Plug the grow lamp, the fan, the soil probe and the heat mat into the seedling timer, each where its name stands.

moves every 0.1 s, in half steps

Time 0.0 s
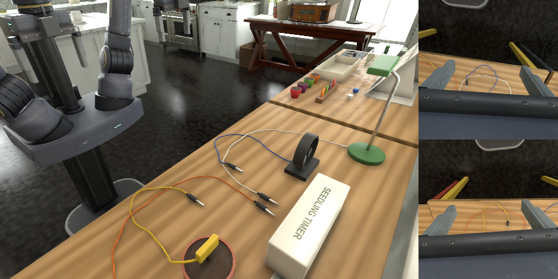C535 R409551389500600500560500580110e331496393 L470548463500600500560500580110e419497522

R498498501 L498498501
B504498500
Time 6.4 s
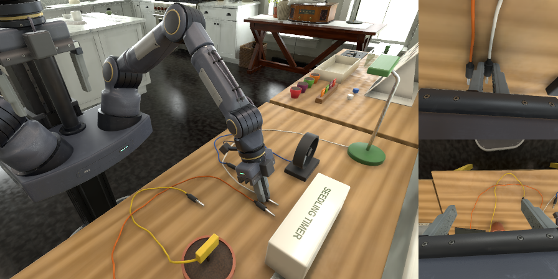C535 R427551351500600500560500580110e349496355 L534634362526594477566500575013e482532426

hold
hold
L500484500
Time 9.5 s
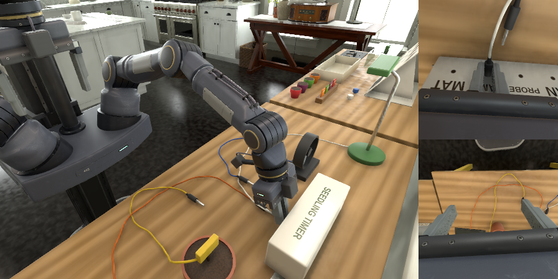C535 R426550351500600500560500580110e349496355 L540626338523595480566500575013e480551409

hold
hold
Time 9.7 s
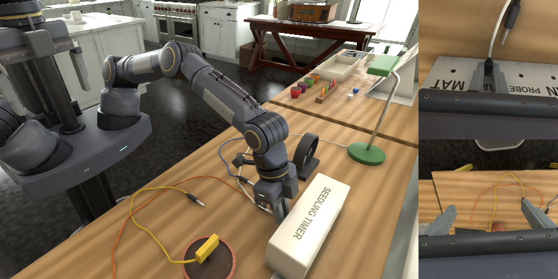C535 R426550351500600500560500580110e349496355 L540626338523595480566500575013e480552409

L509498492
L500498500
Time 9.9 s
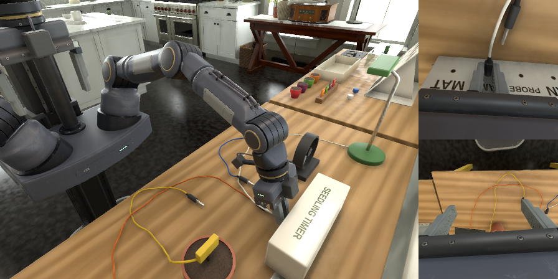C535 R427550351500600500560500580110e349496355 L540626338524595480566500575013e480551409

R502500499 L497498502
L498496501496500498517
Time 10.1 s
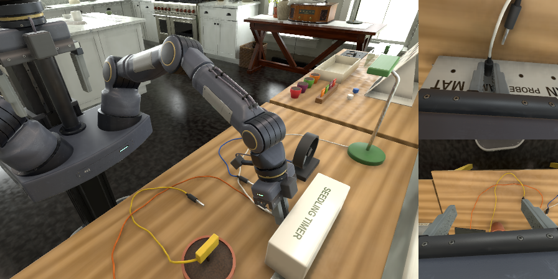C535 R427551351499600500560500580110e349496355 L540626338525594478566500575013e480548411

L498496501
hold
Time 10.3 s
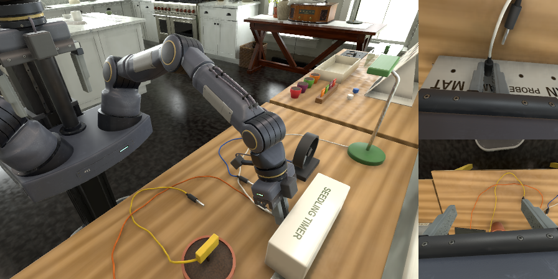C535 R427551351499600500560500580110e349496355 L540626338525594478566500575013e480547411

hold
hold
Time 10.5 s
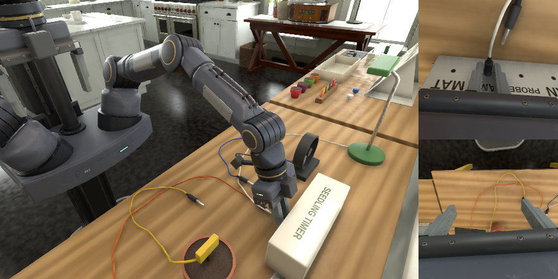C535 R427551351500600500560500580110e349496355 L540626338525594478566500575016e480547411

hold
hold
